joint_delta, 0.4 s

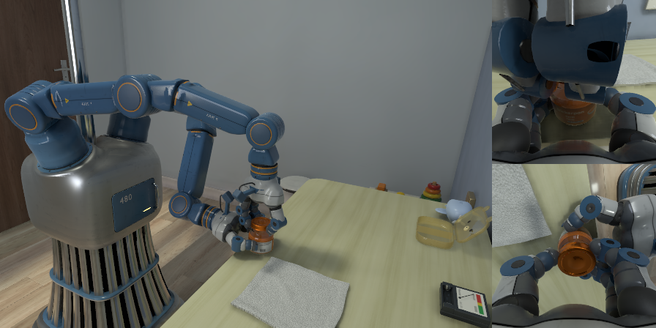R joints -14 78 -21 32 1 73 -153, 659 -79 74, 1 1 -100, -94 33 0, 37, tips 0 -30 114, 18 28 116, -18 32 117. L joints -11 87 12 83 13 -77 56, 648 -74 28, 99 -3 -10, -3 -100 0, 51, tips 0 38 115, 16 -35 117, -15 -37 118. Torso joints 95. Camera 942 -720 453, -43 84 -32, 88 47 3

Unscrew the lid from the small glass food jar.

R504505504482491514462484t499519489i481486491m522480488 L503504499495501506502485t500476490i496518494m497519494
